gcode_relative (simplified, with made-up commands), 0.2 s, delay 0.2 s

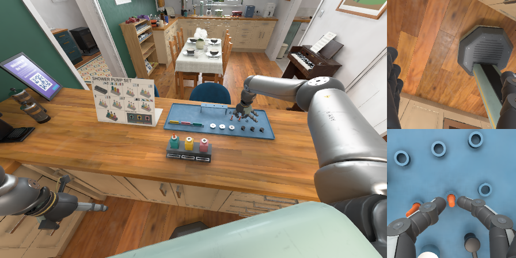R 702 -475 980, 24 -20 -95, -49 -87 6, 14, tips 0 -16 145, 23 103 129, 0 15 146, -23 102 129. L 299 361 1039, 0 0 -100, 0 -100 0, 126, tips 0 76 145, 23 -74 147, 0 -74 147, -23 -74 147. Base. Camera 132 -17 1588, 65 -14 -75, -22 -98 0

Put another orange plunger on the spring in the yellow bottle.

T1 G91 G1 X-0.4 Y-0.1 Z0.1 A0.0 B0.0 C0.0 S0.0
T1 M100 (thumb) 0.0 2.6 0.0
T1 M100 (middle) 0.0 -2.6 0.1
